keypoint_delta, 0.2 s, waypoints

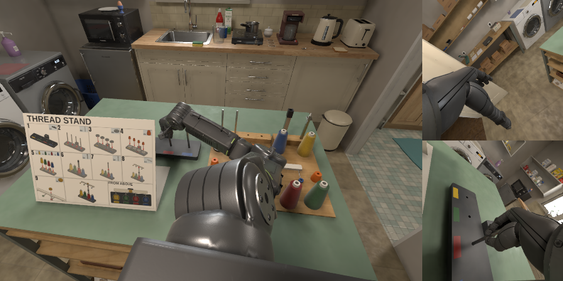R -172 524 617, -2 98 20, -65 -16 74, 3, tips 12 31 103, 20 43 105, 5 51 105, -8 33 51, -17 32 47. L -417 148 -172, 0 100 0, 99 0 -17, 81, tips 13 10 103, 18 -89 104, 3 -90 105, -11 -90 102, -24 -88 86. Base. Head -80 42. Camera 616, 0 67 74, 100 0 0

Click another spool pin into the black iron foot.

R500499501514504484487498513t501491501i501514501m499508499r500500501l500500502 L499500502500500500500500500 B500500500
